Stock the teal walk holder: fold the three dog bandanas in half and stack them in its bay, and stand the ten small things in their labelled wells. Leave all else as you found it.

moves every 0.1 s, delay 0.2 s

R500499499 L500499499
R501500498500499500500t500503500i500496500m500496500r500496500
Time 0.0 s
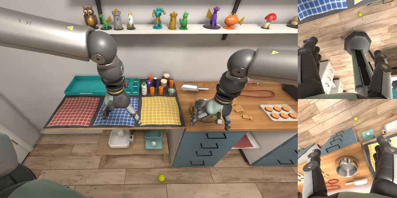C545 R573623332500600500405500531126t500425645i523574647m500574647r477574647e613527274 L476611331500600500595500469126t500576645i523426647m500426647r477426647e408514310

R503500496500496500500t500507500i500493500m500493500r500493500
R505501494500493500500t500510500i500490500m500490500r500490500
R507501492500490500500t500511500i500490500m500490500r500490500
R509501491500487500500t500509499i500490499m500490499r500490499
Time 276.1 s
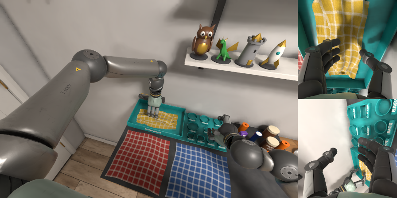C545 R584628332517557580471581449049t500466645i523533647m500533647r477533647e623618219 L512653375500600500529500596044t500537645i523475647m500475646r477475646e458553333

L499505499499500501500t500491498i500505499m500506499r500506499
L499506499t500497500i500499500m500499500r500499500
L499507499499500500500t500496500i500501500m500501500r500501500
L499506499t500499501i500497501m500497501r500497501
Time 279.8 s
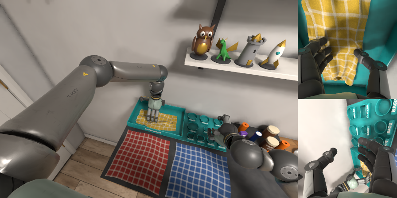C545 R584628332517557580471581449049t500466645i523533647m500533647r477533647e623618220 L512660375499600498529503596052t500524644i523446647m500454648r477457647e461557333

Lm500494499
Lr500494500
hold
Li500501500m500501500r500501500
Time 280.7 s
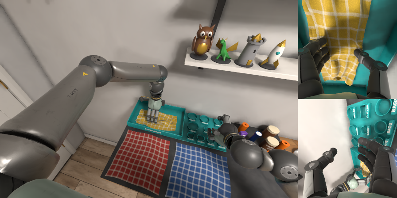C545 R584628332517557580471581449049t500466645i523533647m500533647r477533647e623618220 L512660375499600498529502596059t500525644i523447647m500448647r477449647e461557333

hold
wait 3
L499502499
L499502500
L500501502
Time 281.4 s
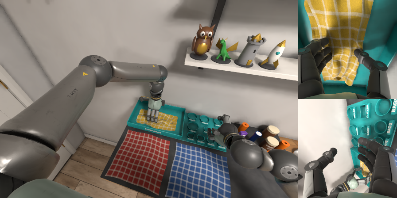C545 R584628332517557580471581449049t500466645i523533647m500533647r477533647e623618220 L512660375499600498529502596054t500525644i523450647m500453647r477453647e461557333

L500501504
L501502505
L501502506
L501501506
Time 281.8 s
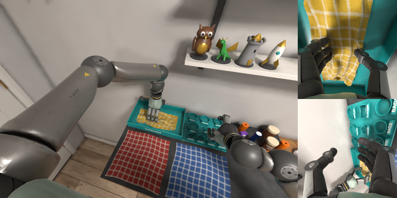C545 R584628332517557580471581449049t500466645i523533647m500533647r477533647e623618220 L513660376499600498529502596054t500525644i523450647m500453647r477453647e463558333

L501501507
L501502507
L501502506
L501501506
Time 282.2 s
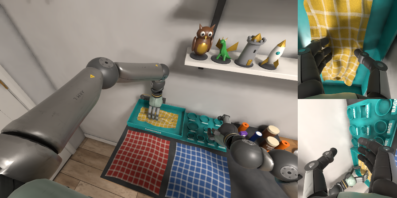C545 R584628332517557580471581449049t500466645i523533647m500533647r477533647e623618220 L514660380499600498529502596054t500525644i523450647m500453647r477453647e467558332

L501501506
L500501505
L500501503
L500501502
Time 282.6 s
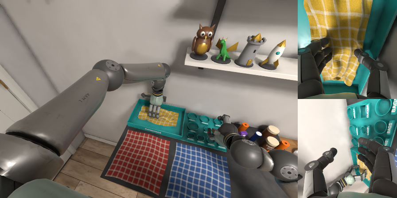C545 R584628332517557580471581449049t500466645i523533647m500533647r477533647e623618220 L515660383499600498529502596054t500525644i523450647m500453647r477454647e471560331

hold
hold
L499500500500500500500
L499499500
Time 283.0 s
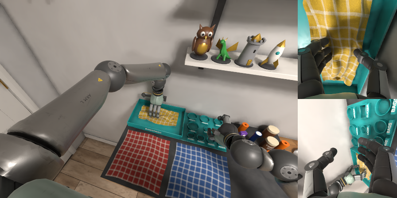C545 R584628332517557580471581449049t500466645i523533647m500533647r477533647e624618220 L515660384499600498529502596053t500524644i523450647m500453647r477454647e473560331

L499498499
L499495499499500500500
L499492498
hold
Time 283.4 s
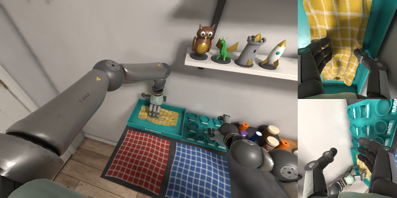C545 R584628332517557580471581449049t500466645i523533647m500533647r477533647e623618220 L515659383499600499529502596053t500525645i523450647m500453647r477454647e471560331

hold
hold
hold
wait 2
L499496498t500501500i500502500m500502500r500503500
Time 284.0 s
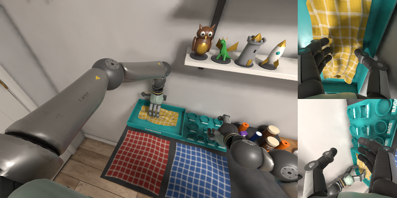C545 R583628332517557580471581449049t500466645i523533647m500533647r477533647e623618220 L515658383499600498529502596055t500526645i523450647m500454647r477454647e471559331

L498493497i500506500m500505500r500506500
L497491496i500509500m500509500r500509500
L497492495500499500500i500511500m500511500r500511500
L499494496501497500500i500511500m500512500r500512500
L501497496501495500500i500512500m500512500r500512500
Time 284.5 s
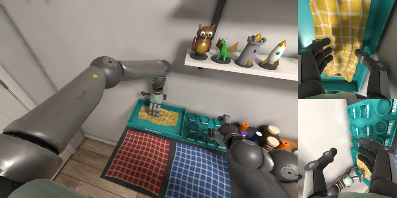C545 R583628332517557580471581449049t500466645i523533647m500533647r477533647e623618219 L515656382499600498529502596051t500527645i523455647m500458647r477458647e469557331

L503498496500494500500i500512500m500511500r500510500
L505499495500494499500i500510500m500506500r500505500
L508499494501494499500i500505500m500504500r500503500
L509499494501494500500t500498500i500501500r500501500
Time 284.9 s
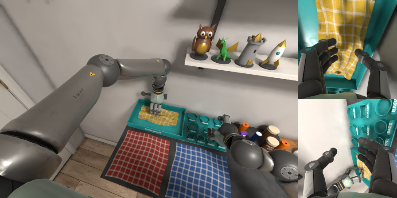C545 R584628332517557580471581449049t500466645i523533647m500533647r477533647e624618219 L515654381499600499523501597039t500527645i523467647m500470647r477470647e468556332

L511498493501494500500t500499500i500502500r500501500
L514498493501494499500r500501500
L516499492501495499500
L517500492500494500500
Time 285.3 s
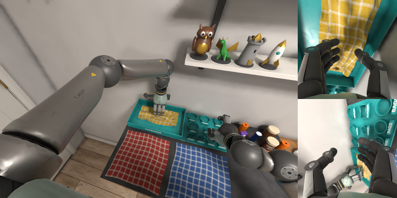C545 R584628332517557580471581449049t500466645i523533647m500533647r477533647e623618219 L520654379500600500513500599033t500526645i523473647m500475647r477474647e470557331

L519499491500494500500
L521499491501494500500
L520499492501495499500
L518499492501496499500
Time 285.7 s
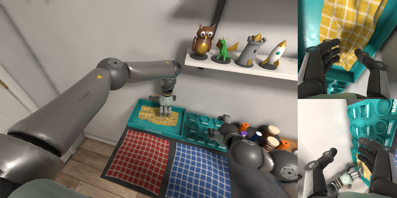C545 R583628332517557580471581449049t500466645i523533647m500533647r477533647e623618219 L528654376500600500504500600033t500526645i523475647m500475647r477475647e475558330

L513499494501497500500
L509499495500498500500
L504499497
L500499498500499500500
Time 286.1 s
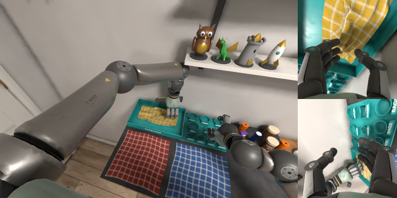C545 R583628332517557580471581449049t500466645i523533647m500533647r477533647e623618219 L537654374500600502498498600033t500526645i523475647m500475647r477475647e482559327

hold
hold
hold
L498499499
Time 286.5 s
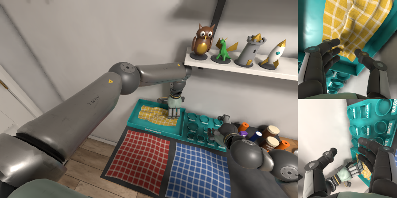C545 R583628332517557580471581449049t500466645i523533647m500533647r477533647e623618219 L538654373500600501496499600033t500526645i523475647m500475647r477475647e484559326

hold
L497499499
hold
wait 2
L498500499
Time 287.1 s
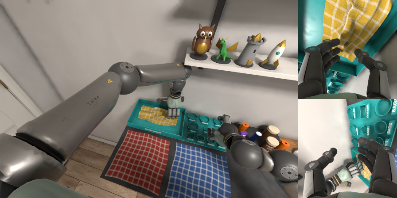C545 R583628332517557580471581449049t500466645i523533647m500533647r477533647e623618219 L538654373500600501496499600033t500526645i523475647m500475647r477475647e484559327

L499502499
L499503499499500500500
L499504499
L499506499499500500500
L498506500498500500500
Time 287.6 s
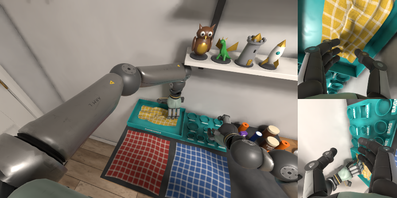C545 R583628332517557580471581449049t500466645i523533647m500533647r477533647e623618219 L538655373500600500496500600033t500526645i523475647m500475647r477475647e485560326

L498505500
L499505499499500500500
L499504499499500500500
hold
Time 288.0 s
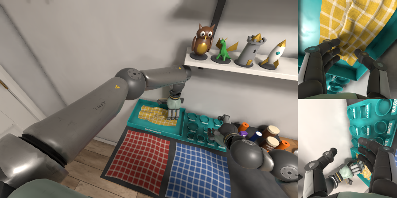C545 R583628332517557580471581449049t500466645i523533647m500533647r477533647e623618219 L538658374500600498496502600033t500526645i523475647m500475647r477475647e488563324

L498500498
hold
hold
hold
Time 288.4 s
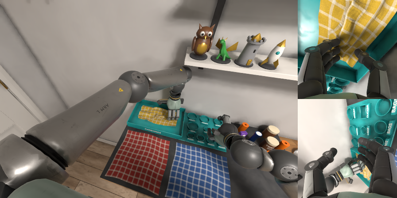C545 R583628332517557580471581449049t500466645i523533647m500533647r477533647e623618220 L538659374500600497496503600033t500526645i523475647m500475647r477475647e491565323

hold
hold
hold
L497499497
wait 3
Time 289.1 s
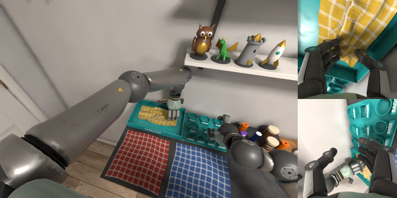C545 R583628332517557580471581449049t500466645i523533647m500533647r477533647e623618220 L538659374500600497496503600033t500526645i523475647m500475647r477475647e490565323

hold
L498500498
L498501498
L498502498
L498503498
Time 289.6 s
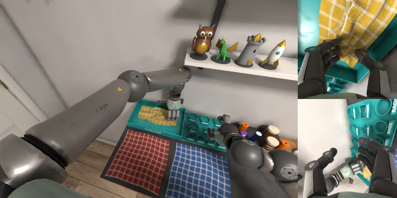C545 R583628332517557580471581449049t500466645i523533647m500533647r477533647e623618220 L538659374500600497496503600033t500526645i523475647m500475647r477475647e490565323

L498503498t500501500
hold
hold
L498503498499500500500m500500499
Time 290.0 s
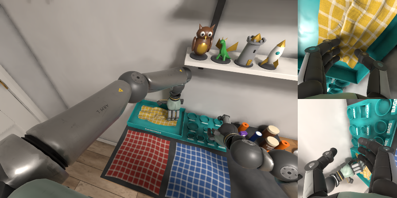C545 R583628332517557580471581449049t500466645i523533647m500533647r477533647e623618220 L538660374500600498496502600033t500526645i523475647m500475647r477475647e490565323

hold
L498503497499500500500
L498502497t500502501
hold
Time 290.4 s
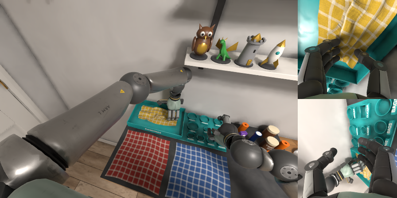C545 R583628332517557580471581449049t500466645i523533647m500533647r477533647e623618220 L538660374500600497496503600032t500525644i523475647m500475646r477475647e492565322

Lt500503501m500500501
hold
hold
Li500491501m500491501r500491501
Li500490501r500490501
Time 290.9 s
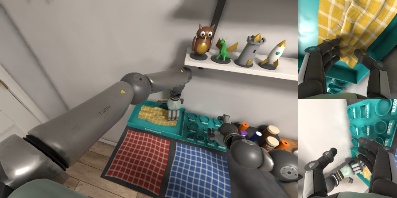C545 R583628332517557580471581449049t500466645i523533647m500533647r477533647e623618220 L538660374499600497496503600033t500525644i523475647m500475647r477475647e492566322

Li500490501m500490501r500490501
Li500490501m500490501r500490501
Li500490501m500490501r500490501
Li500491500m500490500r500491500
